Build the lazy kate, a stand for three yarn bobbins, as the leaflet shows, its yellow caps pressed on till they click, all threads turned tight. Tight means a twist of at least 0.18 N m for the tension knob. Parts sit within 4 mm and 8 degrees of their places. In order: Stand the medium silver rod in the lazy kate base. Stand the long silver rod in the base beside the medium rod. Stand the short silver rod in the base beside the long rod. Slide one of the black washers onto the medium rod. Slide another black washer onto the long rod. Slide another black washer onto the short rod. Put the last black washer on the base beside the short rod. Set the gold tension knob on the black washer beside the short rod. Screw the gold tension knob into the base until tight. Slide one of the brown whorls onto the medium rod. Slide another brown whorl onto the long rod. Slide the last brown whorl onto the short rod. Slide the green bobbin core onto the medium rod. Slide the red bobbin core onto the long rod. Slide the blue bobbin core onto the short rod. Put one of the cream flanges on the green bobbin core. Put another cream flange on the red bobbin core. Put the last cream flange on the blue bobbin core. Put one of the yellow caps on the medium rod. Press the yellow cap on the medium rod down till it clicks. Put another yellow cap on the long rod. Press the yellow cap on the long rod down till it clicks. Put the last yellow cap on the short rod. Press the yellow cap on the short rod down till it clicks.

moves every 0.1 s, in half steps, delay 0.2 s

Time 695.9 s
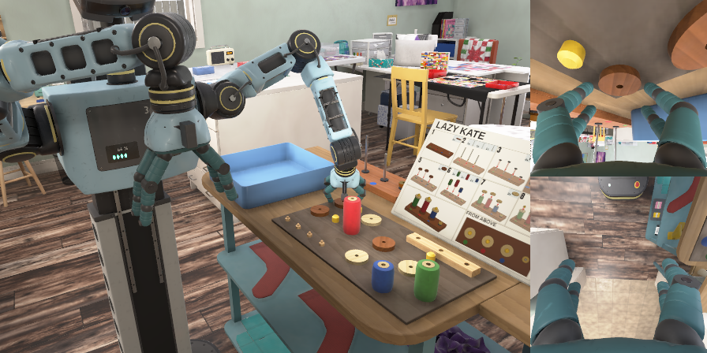C522 R472566391500600500585500553112t519434631i519566631m481566631r481434631e397523403 L558641550510584554402500519066t519541631i519459631m481459631r481542631e526533557

Lt500488500i500512500m500512500r500488500
Lm500512500r500488500
Lt500488500i500512500m500512500r500488500
Lt500498499i500504499m500503499r500497499
Lt500495498i500511498m500507498r500493498
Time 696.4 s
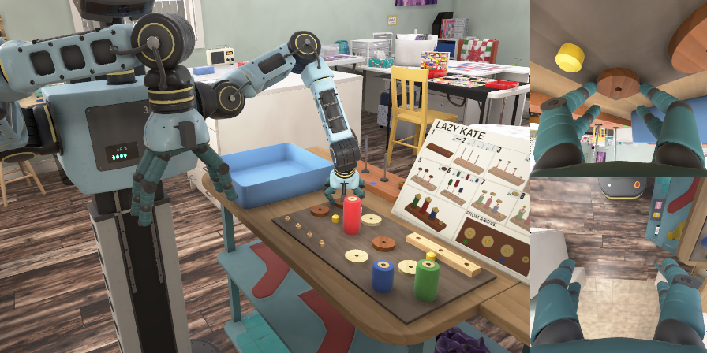C522 R472566391500600500585500553112t519434631i519566631m481566631r481434631e397523403 L558641550510584554402500519051t518533631i519465631m481468631r481533631e527533557

Lt500491497i500518496m500512496r500488496
Lt500490498
Lt500487498i500521496m500511497r500489497
hold
Lm500504500r500496500
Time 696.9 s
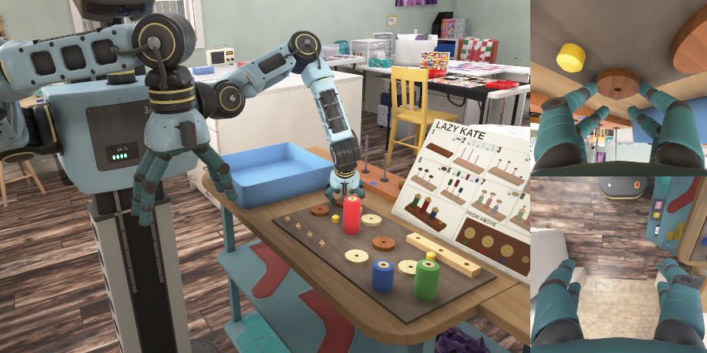C522 R472566391500600500585500553112t519434631i519566631m481566631r481434631e397523403 L559641550510584554402500519048t518531630i519466631m481481628r481519628e527533557

hold
hold
hold
L499478507
L500456517
L507438547t500490499i500518497m500497501r500503501
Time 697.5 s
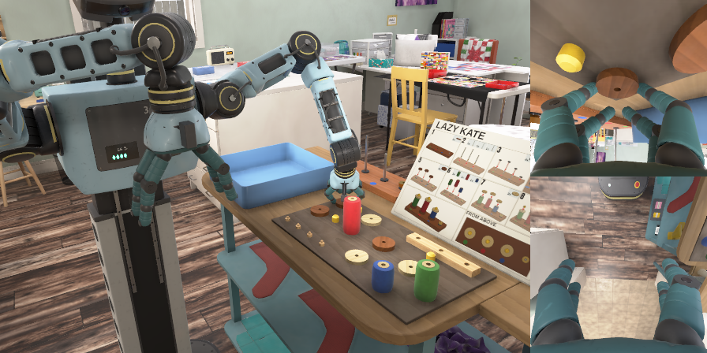C522 R472566391500600500585500553112t519434631i519566631m481566631r481434631e397523403 L558641550510584554402500519048t518530631i519466631m481487627r481513627e527533557

L514436576t500493499i500512498m500492502r500508502
L520438602t500494499i500511498m500491502r500509502
L521440615i500510499
L523440619t500492498i500512498m500498500r500502500
L523442619t500491499i500514498m500502500r500498500
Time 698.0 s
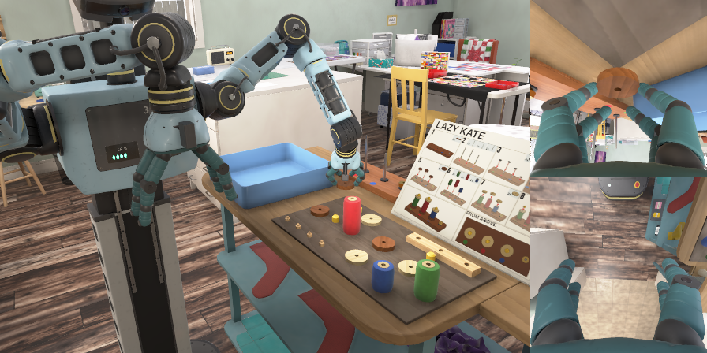C522 R472566391500600500585500553112t519434631i519566631m481566631r481434631e397523403 L561629563510584554402500519048t518531631i519467631m481480629r481520629e519522559

L523442619t500490498i500516497m500504499r500496499
L521442620t500489498i500518496m500506498r500494498
L521442620t500488498i500520496m500506498r500494498
L521442620t500487498i500521496
L523442619
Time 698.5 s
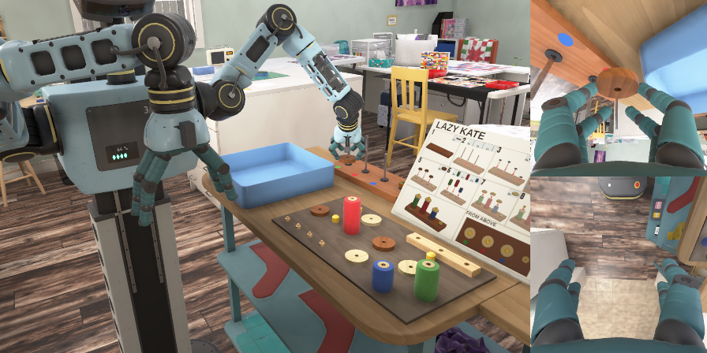C522 R472566391500600500585500553112t519434631i519566631m481566631r481434631e397524403 L567617589510584553402500519048t518531631i519467631m481484628r481517628e510515561

L523442619i500520496
L523442616
L520446610
L516454592
L511464571
